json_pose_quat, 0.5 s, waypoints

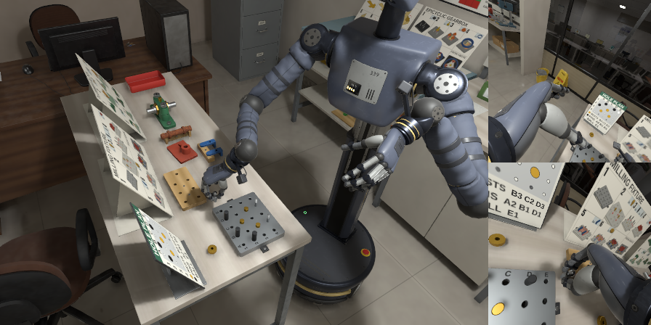R 594 -222 79, 0 0 -100, 72 -70 0, 8, tips 15 33 124, 24 55 126, 7 57 125, -10 42 57, -22 41 53. L 518 165 437, 46 -69 -56, -84 -55 -1, 96, tips 15 12 123, 21 -106 124, 4 -106 125, -13 -107 122, -28 -104 102. Camera 1145 386 995, -56 -48 -68, -68 74 3
{"right": {"position": [0.594, -0.222, 0.079], "rotation": [0.002, 0.921, 0.389, -0.001], "gripper": 0.008, "thumb": [0.015, 0.033, 0.124], "index": [0.024, 0.055, 0.126], "middle": [0.007, 0.057, 0.125], "ring": [-0.010, 0.042, 0.057], "little": [-0.022, 0.041, 0.053]}, "left": {"position": [0.518, 0.165, 0.437], "rotation": [0.218, 0.776, -0.423, 0.415], "gripper": 0.096, "thumb": [0.015, 0.012, 0.123], "index": [0.021, -0.106, 0.124], "middle": [0.004, -0.106, 0.125], "ring": [-0.013, -0.107, 0.122], "little": [-0.028, -0.104, 0.102]}}

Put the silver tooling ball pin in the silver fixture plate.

{"right": {"position": [0.596, -0.190, 0.062], "rotation": [0.001, 0.906, 0.423, 0.003], "gripper": 0.000, "thumb": [0.016, 0.041, 0.122], "index": [0.023, 0.051, 0.124], "middle": [0.006, 0.054, 0.124], "ring": [-0.011, 0.043, 0.057], "little": [-0.021, 0.041, 0.053]}, "left": {"position": [0.517, 0.165, 0.436]}}
